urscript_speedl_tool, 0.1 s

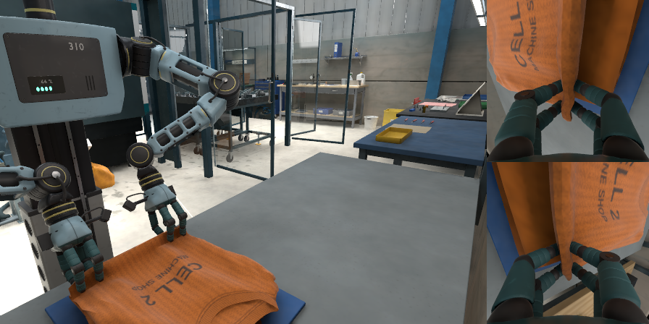R -322 403 481, 39 86 -32, 67 -50 -55, 2, tips 17 -11 129, 19 7 128, -19 9 129, -19 -7 128. L -187 403 647, 39 86 -32, -67 50 55, 2, tips 19 10 128, 19 -8 128, -19 -11 129, -19 9 128. Base. Camera 486, -1 31 95, 100 2 0

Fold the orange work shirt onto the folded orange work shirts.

speedl(in_tool([0.000, -0.053, 0.004, 0.00, 0.00, 0.00]), a=5) # right
rq_move(255) # right
set_thumb([0.000, 0.000, 0.000]) # right
set_index([0.000, 0.000, 0.000]) # right
set_middle([0.000, 0.000, 0.000]) # right
set_ring([0.000, 0.000, 0.000]) # right
speedl(in_tool([-0.002, 0.046, 0.002, 0.00, 0.00, 0.00]), a=5) # left
rq_move(255) # left
set_thumb([0.000, 0.000, 0.000]) # left
set_index([0.000, 0.000, 0.000]) # left
set_middle([0.000, 0.000, 0.000]) # left
set_ring([0.000, 0.000, 0.000]) # left
set_base([0.000, 0.000, 0.00])
